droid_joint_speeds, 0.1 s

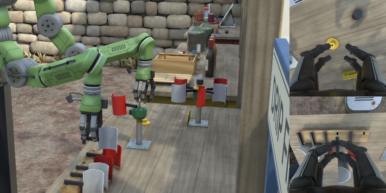R joints 16 -12 46 74 120 144 16, 450 -313 143, -4 -4 -100, -2 100 -4, 3, tips 18 -10 147, 18 9 146, -18 9 146, -18 -10 146. L joints 13 8 20 78 130 135 9, 510 293 111, 0 0 -100, 30 95 0, 37, tips 19 27 147, 18 -26 147, -18 -26 147, -18 26 146. Torso joints 824. Base. Camera 929 -1780 718, -19 94 -27, 98 20 1

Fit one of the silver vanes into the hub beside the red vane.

[-0.32, -0.32, 1.02, -0.54, -0.32, 0.43, -0.44, 1.00, 0.000, 0.000, 0.000, 0.000, 0.000, 0.000, 0.000, 0.000, 0.000, 0.000, 0.000, 0.000, 0.00, 0.13, -0.29, 0.15, 0.01, -0.01, 0.00, 0.71, 0.000, 0.000, 0.000, 0.000, 0.000, 0.000, 0.000, 0.000, 0.000, 0.000, 0.000, 0.000, 0.014, 0.000, 0.000, 0.00]
